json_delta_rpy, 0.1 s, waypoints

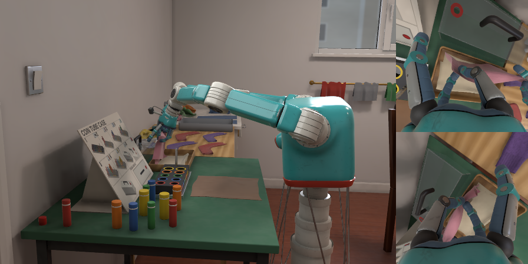R 723 -168 142, 41 6 -91, -91 10 -40, 0, tips 0 -2 120, 75 0 122, 0 11 120, -76 0 122. L 671 19 139, 46 -2 -89, 86 -22 46, 0, tips 0 -1 121, 76 0 122, 0 -14 121, -76 0 122. Base. Camera 84 1556 481, 25 -95 -19, -97 -26 1

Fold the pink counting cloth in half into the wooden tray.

{"right": {"position": {"x": -0.9, "y": -0.4, "z": -10.2}, "rotation": {"roll": -0.1, "pitch": 0.7, "yaw": 0.0}, "thumb": {"thumb_x": 0.0, "thumb_y": 19.1, "thumb_z": -15.7}, "index": {"index_x": 0.8, "index_y": 0.0, "index_z": -0.5}, "middle": {"middle_x": 0.0, "middle_y": -27.3, "middle_z": -22.5}, "ring": {"ring_x": 0.2, "ring_y": 0.0, "ring_z": 0.1}}, "left": {"position": {"x": -6.7, "y": -0.9, "z": -12.2}, "rotation": {"roll": -0.1, "pitch": 1.5, "yaw": 0.3}, "thumb": {"thumb_x": 0.0, "thumb_y": -18.6, "thumb_z": -14.7}, "index": {"index_x": 0.3, "index_y": 0.0, "index_z": -0.2}, "middle": {"middle_x": 0.0, "middle_y": 26.6, "middle_z": -18.7}, "ring": {"ring_x": -1.3, "ring_y": 0.0, "ring_z": -1.2}}, "base": {"forward": 0.1, "left": 0.0, "turn_left": 0.0}}
